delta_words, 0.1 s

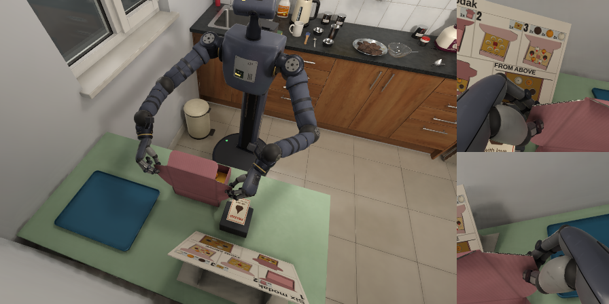R -279 778 475, 62 64 -45, -59 0 -81, 0, tips 15 41 125, 23 54 125, 7 56 126, -10 40 64, -21 39 58. L 17 778 378, -77 64 0, 0 0 100, 0, tips 15 -38 124, 23 -51 124, 7 -53 125, -10 -40 64, -21 -39 58. Base. Camera 970, 1 81 59, 100 -2 0

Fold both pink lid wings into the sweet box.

R right 3 down 1 away 6 cw 5t501509497i499497499m500495498r500500497l501501498 L right 1 away 8 ccw 5 tipright 1t501493498i499503499m500505498r500500497l501500497 B500500500
